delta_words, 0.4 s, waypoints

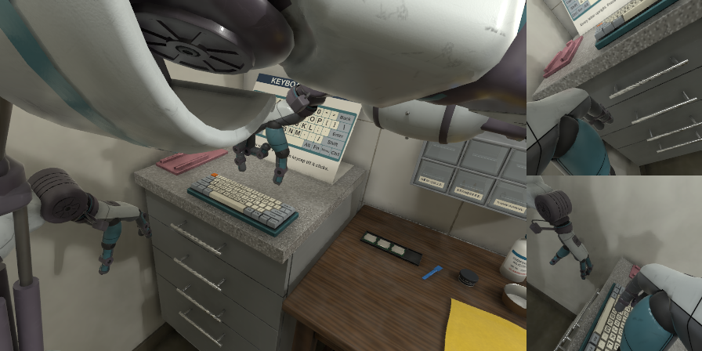R 12 308 610, 0 100 -1, -84 1 54, 49, tips 22 10 153, 22 105 155, 8 54 93. L -314 550 603, -1 100 2, -36 2 -93, 119, tips 22 14 152, 30 -130 154, 6 -130 154. Base. Camera 1332, 3 47 88, 100 -7 0

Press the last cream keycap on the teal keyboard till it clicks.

done
